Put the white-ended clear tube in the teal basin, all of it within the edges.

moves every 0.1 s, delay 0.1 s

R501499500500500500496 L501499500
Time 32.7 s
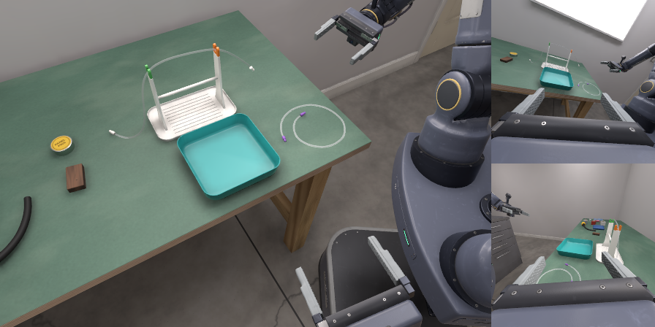C554 R560633442428514432430489571110e625560446 L538625301471519594591476533110e603554259

R493498498502501499500
R480495495505503497487
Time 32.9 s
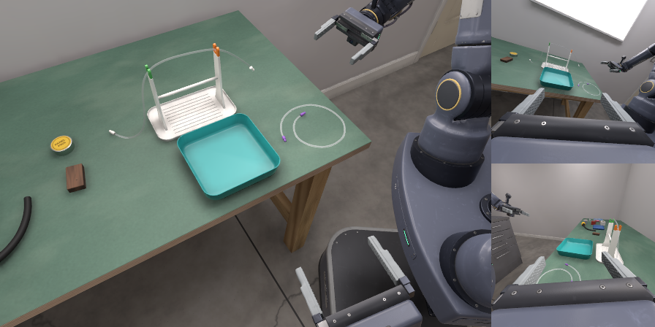C554 R559633442428514432431489571110e625560446 L538625301471519594591476533110e603554259

R468493493508505494500 L501500499
R459491492511507492491
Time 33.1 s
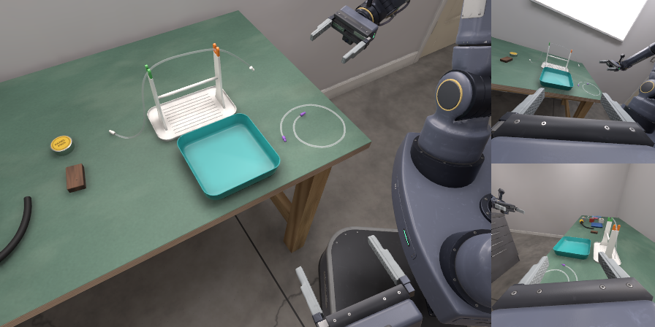C554 R553632441427519435432488572097e625558443 L538625301471519594591476533110e603554259

R454490491513508492500
R451489490513509492491
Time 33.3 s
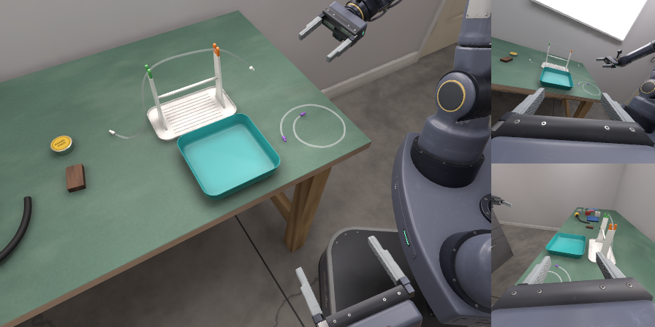C554 R544630439425530441435486575088e625555438 L538625301471519594591476533110e603554259

R451489491513509491500
R450489491514509491492
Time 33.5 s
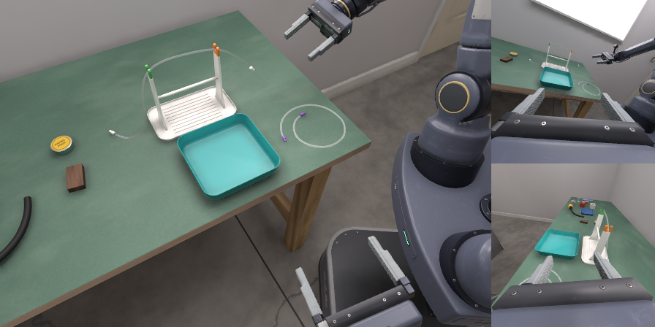C554 R533628436424540449439482577079e625553434 L538625301471519594591476533110e603554259

R450488491514509491500
R450488492514509491491
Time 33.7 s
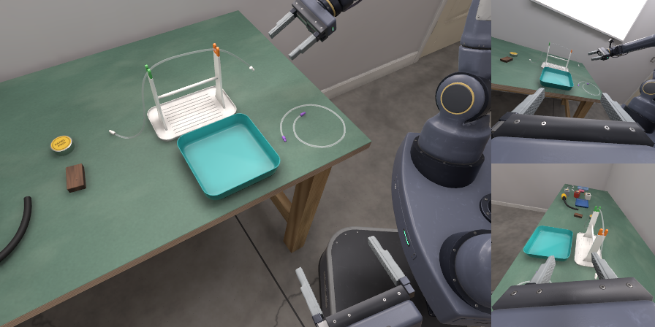C554 R522626434424550458442478579071e625552432 L538625301471519594591476533110e603554259

R451487492513509491500
R453487492513509492500
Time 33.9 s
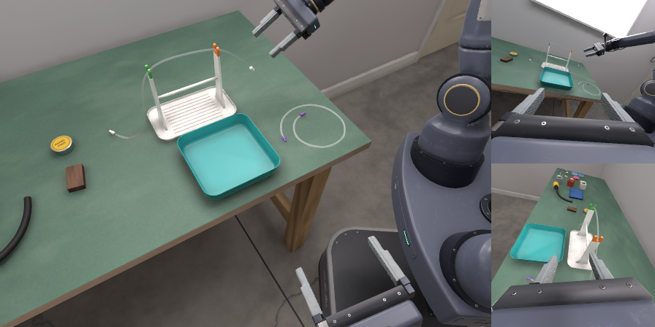C554 R510623432426559468445474580062e622552433 L538625301471519594591476533110e603554259

R454488493513509493491
R454488493513509493500
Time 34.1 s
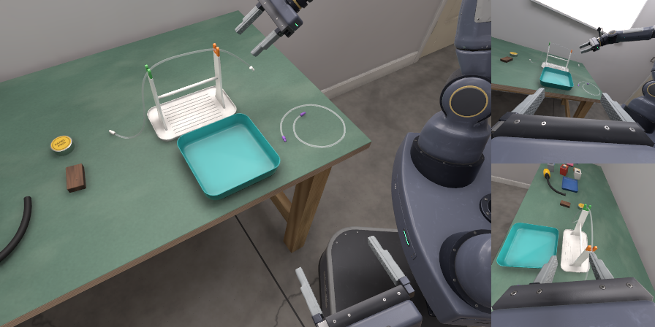C554 R500621430428566479449470580055e616553433 L538625301471519594591476533110e603554259

R454488493513509492491
R453487492513509492500
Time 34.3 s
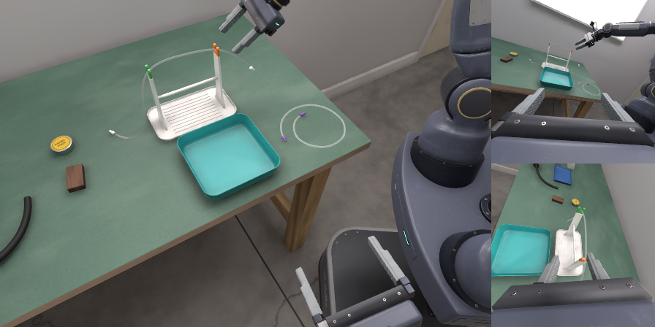C554 R490618429431572490452465580046e608554430 L538625301471519594591476533110e603554259

R457488493512508492496
R465490495511507494500
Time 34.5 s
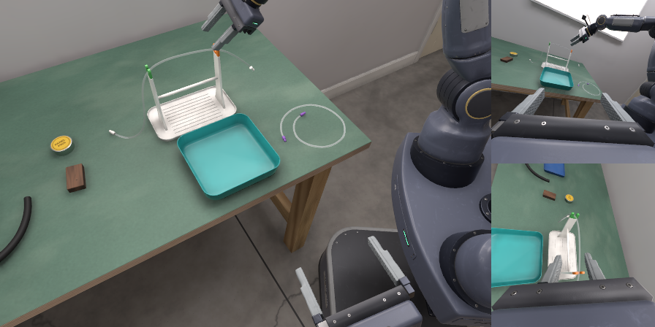C554 R479616427435576500454461580040e597555425 L538625301471519594591476533110e603554259

R477493497508505496500
R490496498
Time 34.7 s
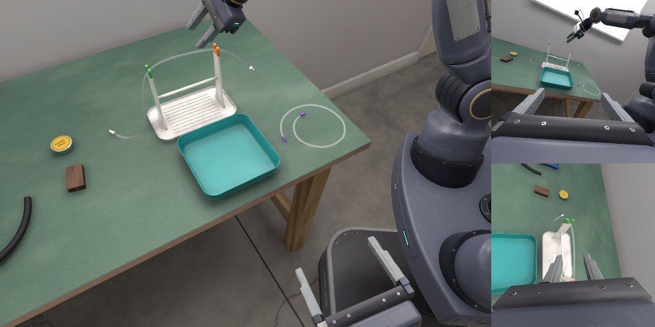C554 R472614425439579509456457579040e588558419 L538625301471519594591476533110e603554259

R498498500
hold
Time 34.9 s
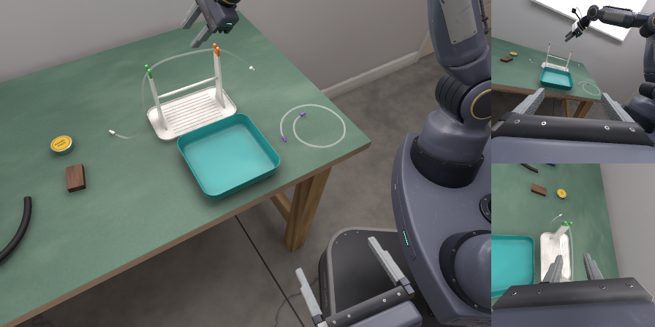C554 R471613425440579511457456579040e584559417 L538625301471519594591476533110e603554259

hold
R497507502
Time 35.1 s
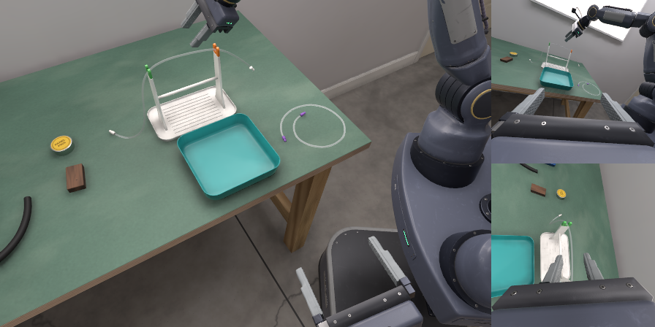C554 R471613425440579511457456579040e584559417 L538625301471519594591476533110e603554259

R492514503500500500493
R485522504
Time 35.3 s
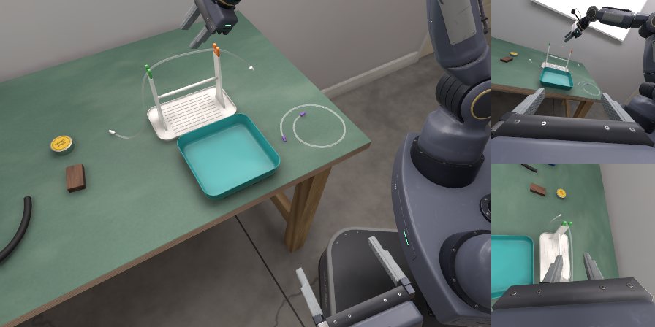C554 R469616426440579511457456579040e582561417 L538625301471519594591476533110e603554259

R481527505500500500486
R481529505
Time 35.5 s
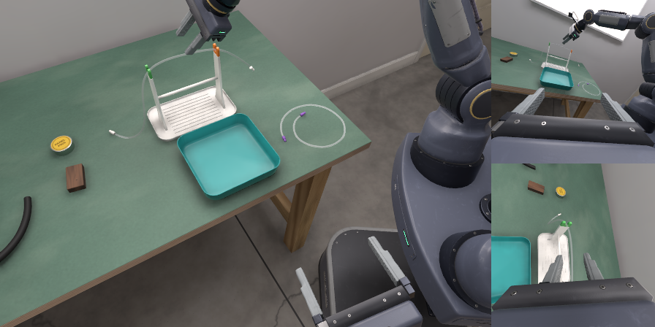C554 R464622427440579511456456578029e577564417 L538625301471519594591476533110e603554259

R483525505500500500495
R488517503e486515503
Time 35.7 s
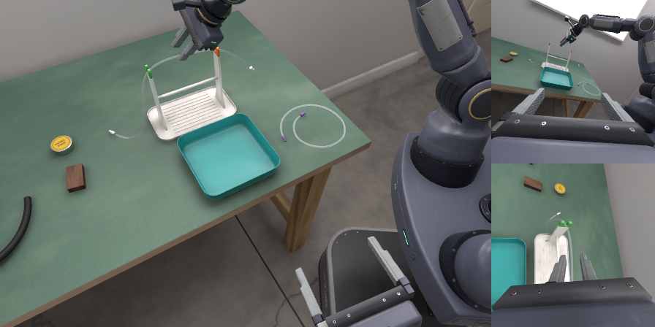C554 R461627427440579511456456579024e575566417 L538625301471519594591476533110e603554259

R493510502e491510503
R498504501e496504501
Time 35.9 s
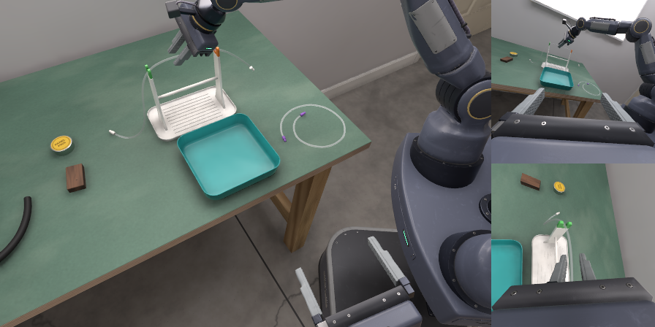C554 R459631428440579511456456579024e572570417 L538625301471519594591476533110e603554259

Re498501500
hold
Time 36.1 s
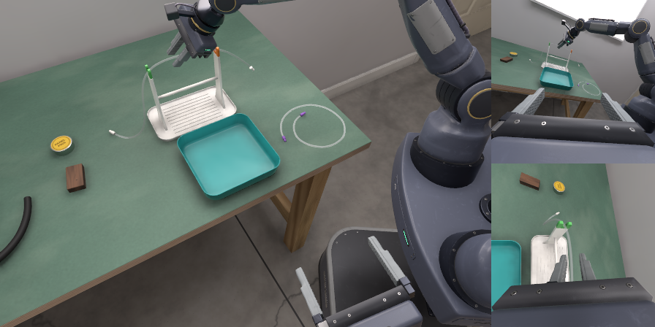C554 R458631428440579511456456578024e571571418 L538625301471519594591476533110e603554259

R501498500500500501476
hold
hold
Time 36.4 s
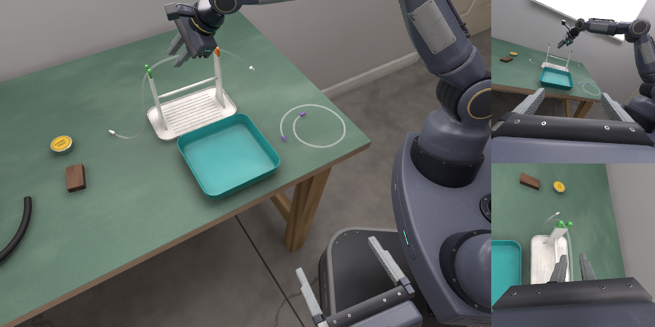C554 R458631428440579511456456578024e571570418 L538625301471519594591476533110e603554259

hold
hold
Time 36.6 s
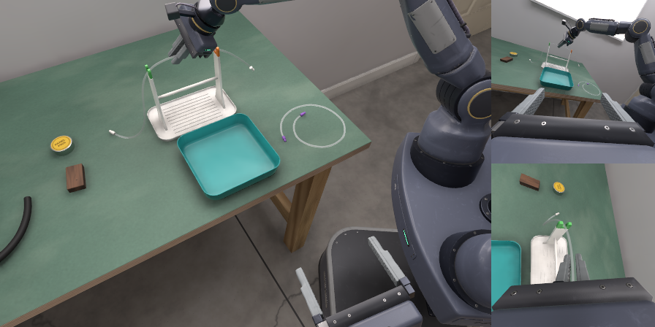C554 R458631428440579511457456578004e571570418 L538625301471519594591476533110e603554259

hold
hold
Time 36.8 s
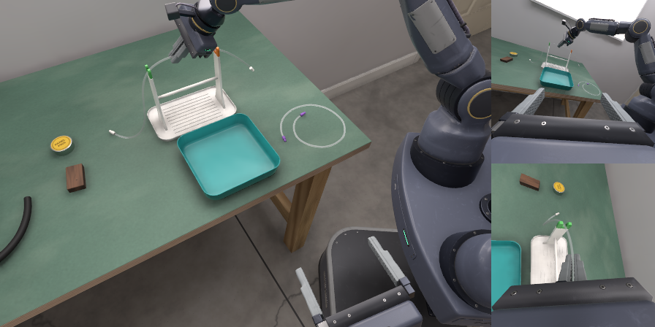C554 R458631428440579511457456578004e571570418 L538625301471519594591476533110e603554259

hold
hold
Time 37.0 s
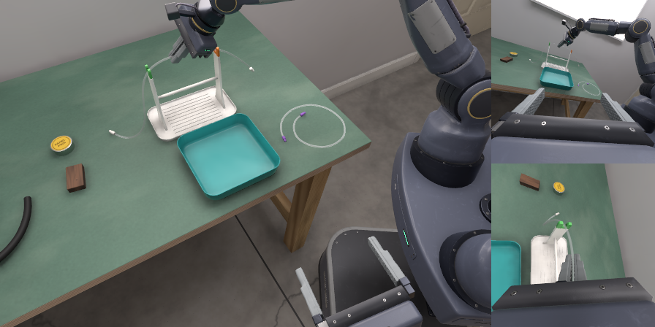C554 R458631428440579511457456578004e571570418 L538625301471519594591476533110e603554259

hold
R502499501
hold
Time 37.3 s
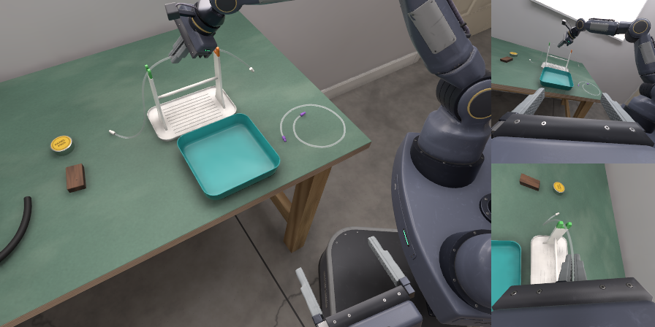C554 R458631428440579511457456578004e571570418 L538625301471519594591476533110e603554259

hold
R501499500
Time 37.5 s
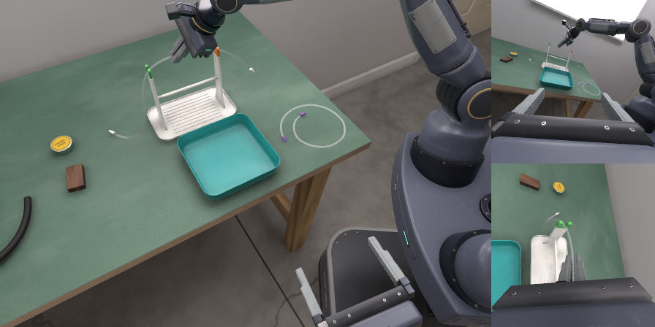C554 R458631428440579511457456578004e571570418 L538625301471519594591476533110e603554259

hold
hold
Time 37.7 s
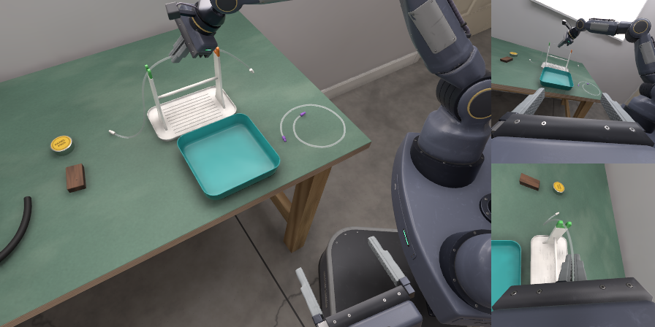C554 R458631428440579511457456579004e571570418 L538625301471519594591476533110e603554259

hold
R499494497
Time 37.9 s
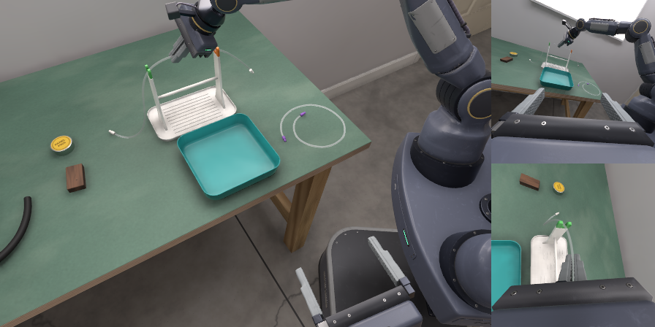C554 R458631428440579511457456578004e571570418 L538625301471519594591476533110e603554259

R496487494
R494479490
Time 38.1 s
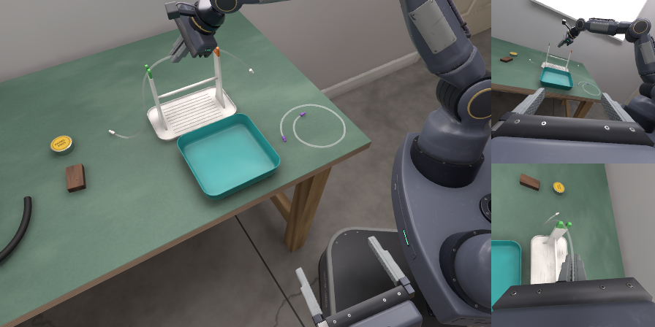C554 R458629427440579511457456578004e570570417 L538625301471519594591476533110e603554259

R494473488501500499500
R497468488
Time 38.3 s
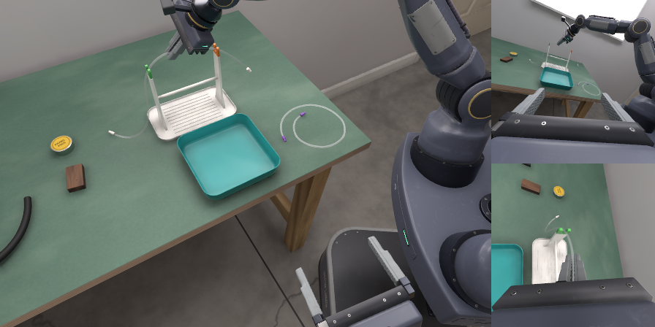C554 R456626426440579511457456578004e570570416 L538625301471519594591476533110e603554259

R502466490
R510464494
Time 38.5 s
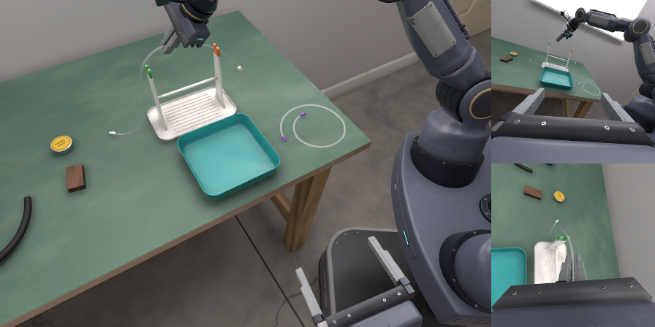C554 R455617422440579512456456578004e569570413 L538625301471519594591476533110e603554259

R516464498
R520466502
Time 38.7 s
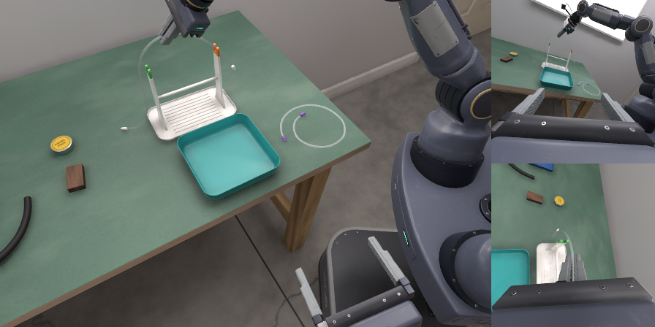C554 R457611421440579512456455578004e571569412 L538625301471519594591476533110e603554259

R522467503500501500500
R524471499500502500500
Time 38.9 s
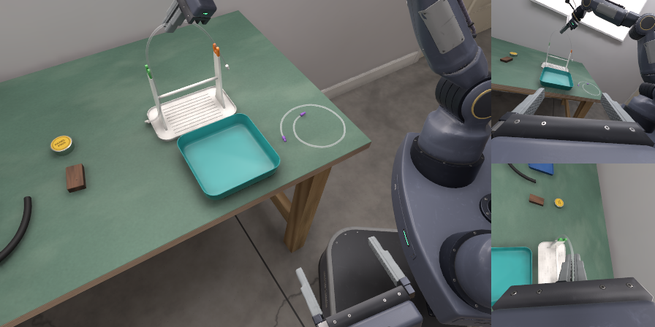C554 R461604422440579512456455578004e575565412 L538625301471519594591476533110e603554259

R527476493500503500500
R531484483500504500500
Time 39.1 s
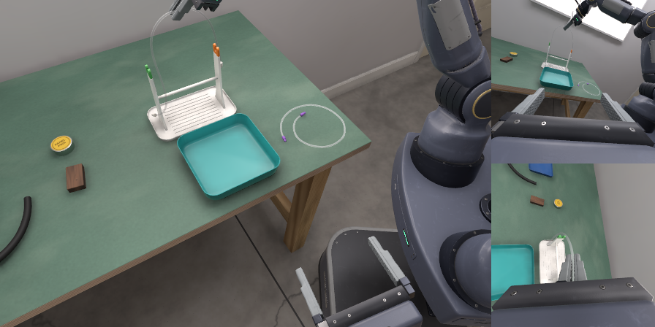C554 R466597422440579513458455579004e579561412 L538625301471519594591476533110e603554259

R533490475500505500500e529482496
R534493470500506500500
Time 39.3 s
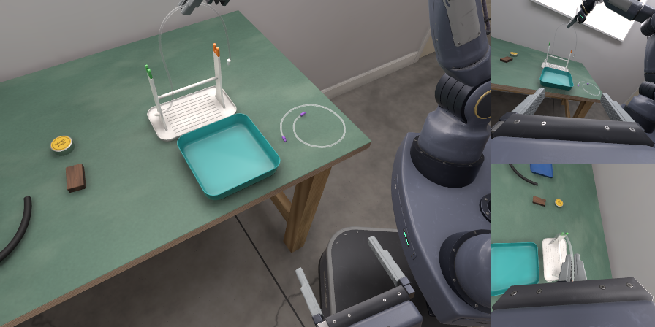C554 R473594418440579514460455580004e586557411 L538625301471519594591476533110e603554259

R534495469499507500500
R530497473499506499500
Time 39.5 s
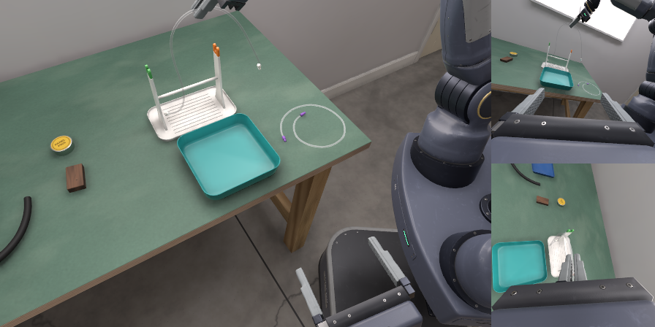C554 R480592412441579517464455582004e592553411 L538625301471519594591476533110e603554259

R523498480500504499500
R519498482500503500500e513494489
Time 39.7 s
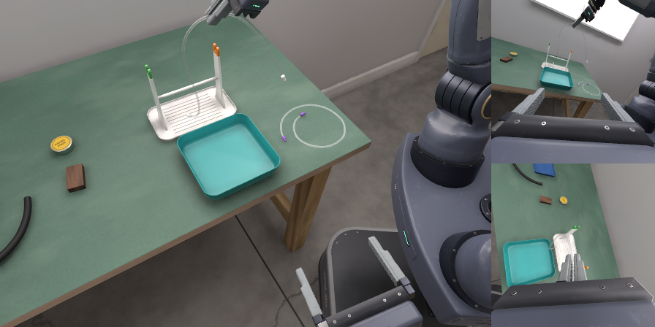C554 R488592404442579520468456584004e599550409 L538625301471519594591476533110e603554259

R520498481500504500500e516492475
R521497480500504500500e518491464
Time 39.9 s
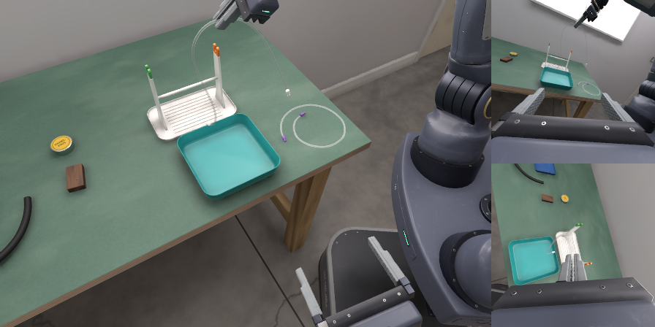C554 R491591401443579521470456584004e601549407 L538626301471519594591476533110e603554259

R522497480500504500500e520492461
R521497482500504500500e518495464
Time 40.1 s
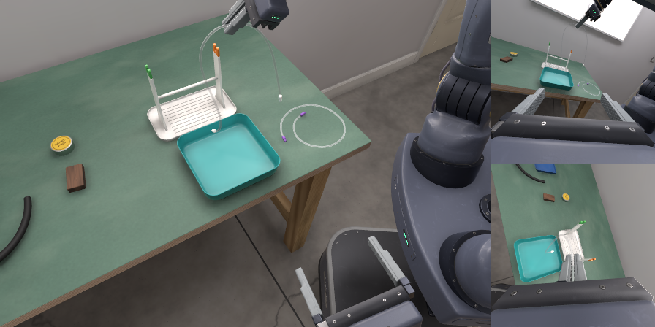C554 R495591397443579523472456585004e606547400 L538625301471519594591476533110e603554259

R517497486500503500500e514498471
R511498491500502500500e508499481
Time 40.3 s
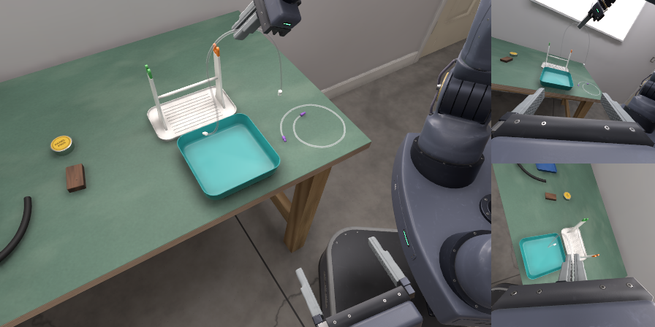C554 R500591393444579524475456586004e610546392 L538625300471519594591476533110e603554259

R505499497
hold
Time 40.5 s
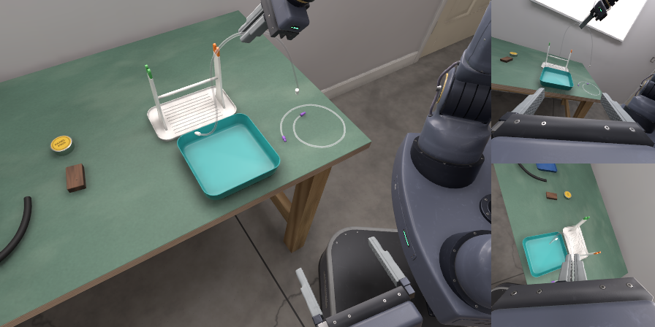C554 R502590390444579525476456586004e613545387 L538625300471519594591476533110e603554259

R501499501
hold
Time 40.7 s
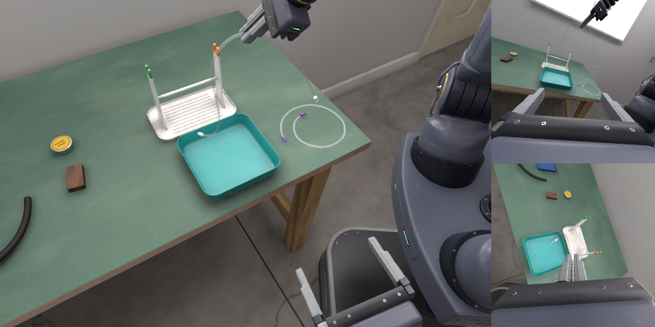C554 R503590390444579525477456587004e613545387 L538625301471519594591476533110e603554259

hold
hold
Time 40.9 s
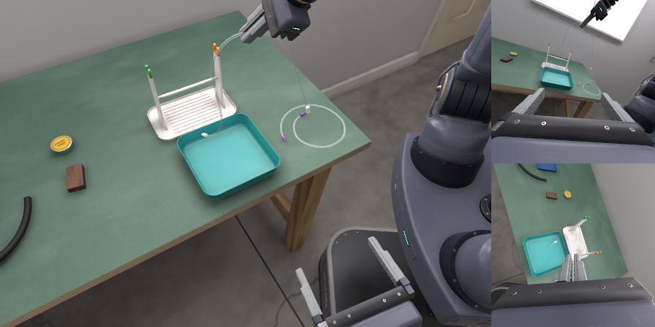C554 R503590390444579525476456586004e613545387 L538625301471519594591476533110e603554259

hold
hold
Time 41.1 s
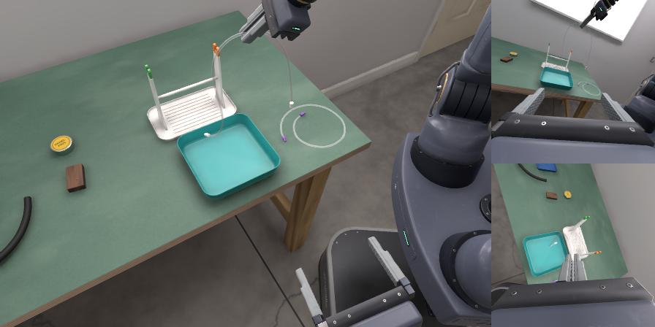C554 R503590390444579525476456586004e613545387 L538625301471519594591476533110e603554259

hold
hold
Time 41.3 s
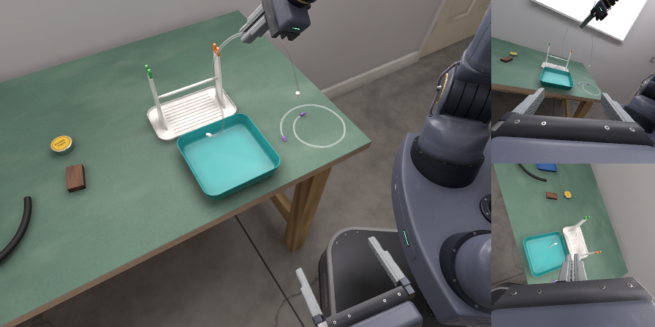C554 R503590390444579525476456586004e613545387 L538625301471519594591476533110e603554259

hold
hold
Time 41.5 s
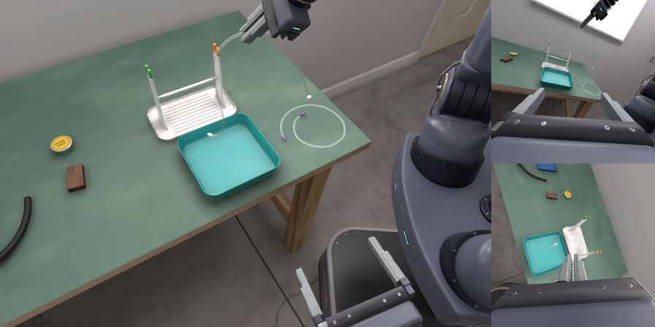C554 R503590390444579525476456586004e613545387 L538625301471519594591476533110e603554259

hold
hold
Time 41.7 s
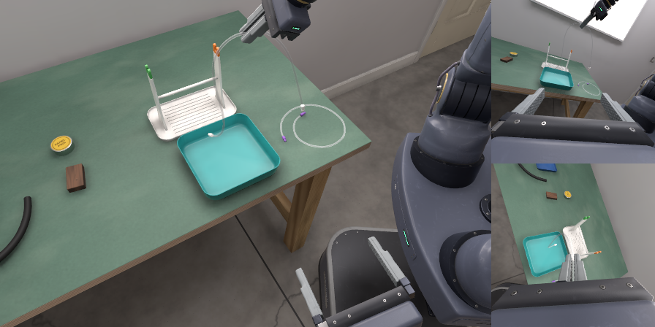C554 R503590390444579525476456586004e613545387 L538625301471519594591476533110e603554259

hold
hold
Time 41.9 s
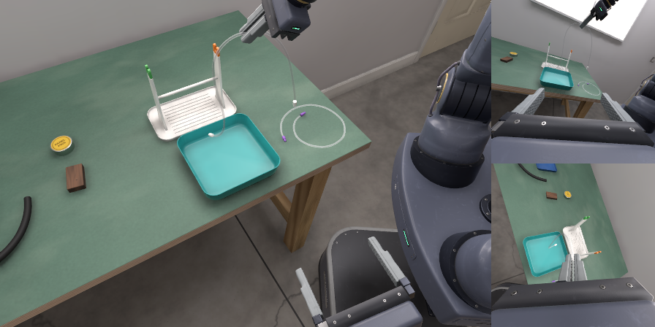C554 R503590390444579525476456586004e613545387 L538625301471519594591476533110e603554259

hold
hold
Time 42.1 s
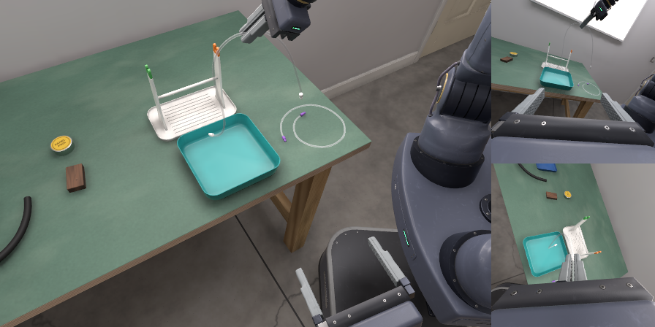C554 R503590390444579525476456586004e613545387 L538625301471519594591476533110e603554259

hold
hold
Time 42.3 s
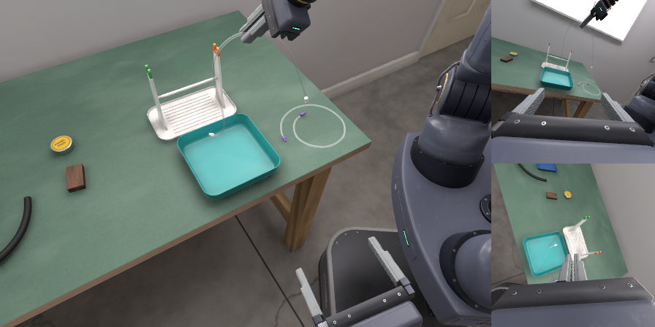C554 R503590390444579525476456586004e613545387 L538625301471519594591476533110e603554259

hold
hold
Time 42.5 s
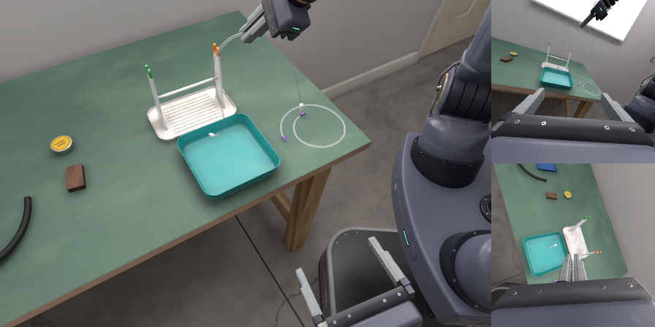C554 R503590390444579525476456586004e613545387 L538625301471519594591476533110e603554259

hold
hold
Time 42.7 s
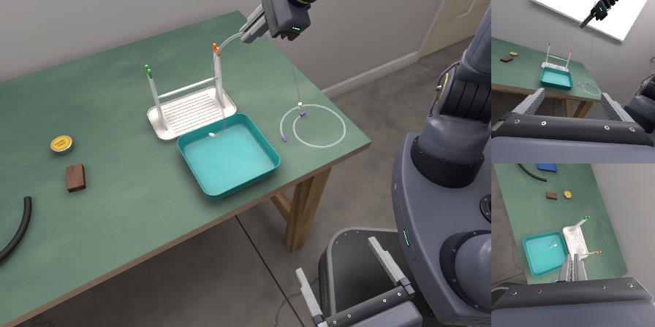C554 R503590390444579525476456586004e613545387 L538625301471519594591476533110e603554259

hold
hold
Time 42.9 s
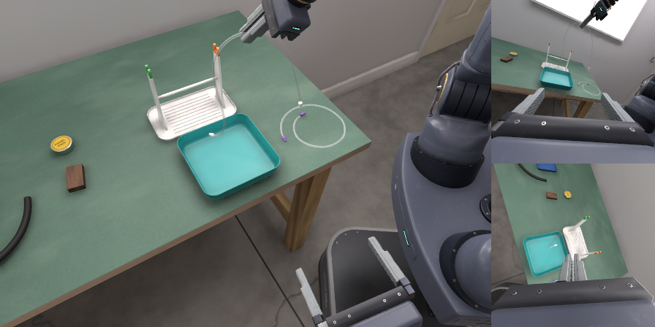C554 R503590390444579525476456586004e613545387 L538625301471519594591476533110e603554259

hold
hold
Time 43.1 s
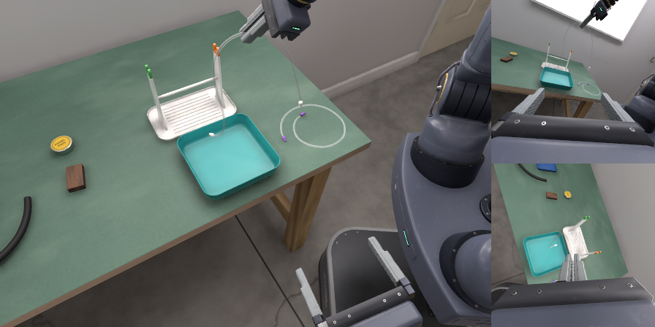C554 R503590390444579525476456586004e613545387 L538625301471519594591476533110e603554259

hold
hold
R496506499
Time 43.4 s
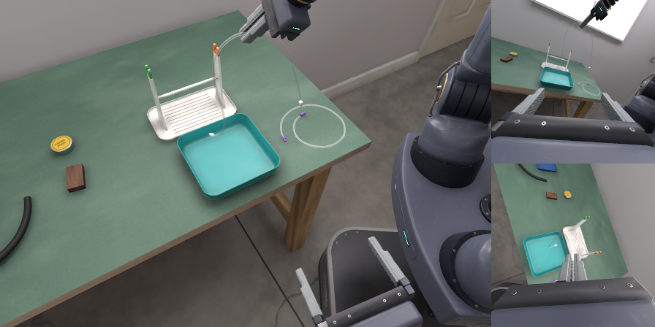C554 R503590390444579525476456586004e613545387 L538625301471519594591476533110e603554259

R490513496500501500500
R483519494
